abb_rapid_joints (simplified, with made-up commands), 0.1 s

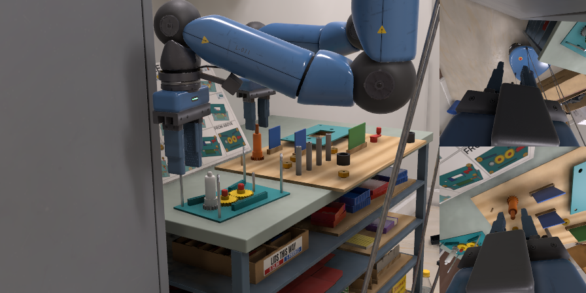R joints 11 21 71 0 -92 6, 556 -311 103, 0 0 -100, -30 -95 0, 36. L joints 14 -7 119 0 -112 -14, 371 289 173, 0 0 -100, 0 -100 0, 39. Torso joints 833. Base. Camera -204 1116 451, 51 -83 -24, -86 -51 -4
T_ROB_R: MoveAbsJ [11.4,21.4,70.6,0.1,-92.0,6.3], v10, fine, tool0;
T_ROB_R: g_MoveTo 35.9;
T_ROB_L: MoveAbsJ [14.2,-7.2,119.1,-0.1,-112.0,-14.2], v10, fine, tool0;
T_ROB_L: g_MoveTo 38.7;
Set_torso [832.8];
Set_base [0.0,0.0,0.0];

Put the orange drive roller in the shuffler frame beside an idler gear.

T_ROB_R: MoveAbsJ [11.4,21.9,65.4,0.1,-87.2,6.3], v300, fine, tool0;
Set_base [-0.1,0.0,0.0];
